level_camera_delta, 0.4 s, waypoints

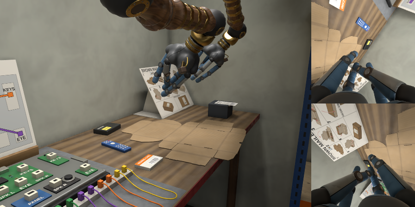R 200 148 1346, -64 74 17, -11 13 -98, 0, tips 0 29 159, 32 5 190, -1 38 190, -32 4 190. L 22 147 973, -54 74 40, -70 -13 -70, 0, tips 0 -25 163, 32 -5 189, -1 -35 190, -32 -4 189. Base. Camera 401, 0 22 98, 100 -1 0

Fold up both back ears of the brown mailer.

R507655497501509501500t500502499i500500500m500498500r500500500 L507657496500500500500t500499499i500500500m500502499r500500500 B500500500
